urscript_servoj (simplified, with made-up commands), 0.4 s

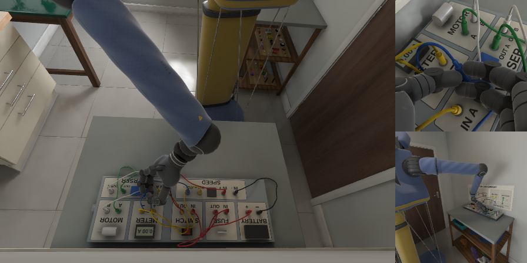R joints 85 43 -129 92 -72 -46 -44, 770 -570 64, 31 -65 -69, -94 -29 -15, 0, tips 0 -10 159, 15 11 161, -15 2 157. Torso joints 880. Base. Camera 961 -482 793, -49 17 -86, 21 97 8
servoj([1.4906, 0.7531, -2.2581, 1.6103, -1.2486, -0.8087, -0.7706])
rq_move(255)
set_thumb([0.000, -0.010, 0.159])
set_index([0.015, 0.011, 0.161])
set_middle([-0.015, 0.002, 0.157])
set_torso([0.880])
set_base([0.000, 0.000, 0.0000])

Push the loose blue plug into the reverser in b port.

servoj([1.4599, 0.7667, -2.2241, 1.5946, -1.2345, -0.8313, -0.8087])
set_thumb([0.000, -0.007, 0.158])
set_index([0.015, 0.001, 0.155])
set_middle([-0.015, 0.003, 0.158])
set_torso([0.882])
set_base([0.000, 0.000, 0.0002])
